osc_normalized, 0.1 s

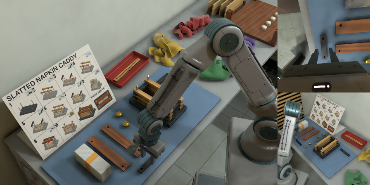R 469 146 59, 0 1 -100, 89 -45 0, 36. Base. Camera 350 760 1091, 17 -66 -73, -97 -24 0

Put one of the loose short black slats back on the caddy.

[0.002, 0.000, -0.004, 0.000, 0.000, 0.000, 0.35, 0.000, 0.000, 0.000]
